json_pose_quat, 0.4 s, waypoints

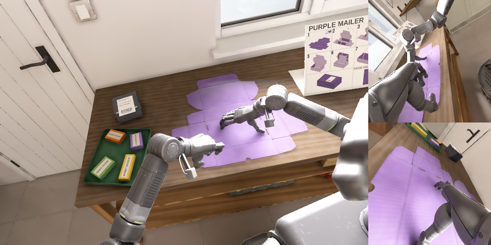R 544 -55 -4, 1 1 -100, 55 84 2, 96, tips 15 -37 105, 21 130 107, 3 131 106, -13 131 105, -31 125 83. L 420 142 88, 3 -15 -99, -18 97 -15, 29, tips 16 -16 107, 16 -77 108, 6 -44 75, -10 -40 66, -22 -39 60. Base. Camera 37 274 770, 65 -12 -75, -33 -93 -14
{"right": {"position": [0.544, -0.055, -0.004], "rotation": [0.004, 0.286, 0.958, 0.007], "gripper": 0.096, "thumb": [0.015, -0.037, 0.105], "index": [0.021, 0.130, 0.107], "middle": [0.003, 0.131, 0.106], "ring": [-0.013, 0.131, 0.105], "little": [-0.031, 0.125, 0.083]}, "left": {"position": [0.420, 0.142, 0.088], "rotation": [0.010, -0.093, 0.993, -0.077], "gripper": 0.029, "thumb": [0.016, -0.016, 0.107], "index": [0.016, -0.077, 0.108], "middle": [0.006, -0.044, 0.075], "ring": [-0.010, -0.040, 0.066], "little": [-0.022, -0.039, 0.060]}, "base": [0.000, 0.000, 0.000]}

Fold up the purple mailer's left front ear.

{"right": {"position": [0.525, -0.063, -0.016], "rotation": [0.000, 0.191, 0.982, 0.001], "thumb": [0.015, -0.036, 0.107], "middle": [0.005, 0.129, 0.111], "little": [-0.031, 0.126, 0.084]}, "left": {"position": [0.422, 0.136, 0.044], "rotation": [0.009, -0.094, 0.993, -0.077], "thumb": [0.016, -0.016, 0.106], "index": [0.016, -0.078, 0.107], "middle": [0.007, -0.044, 0.074], "little": [-0.021, -0.039, 0.060]}}
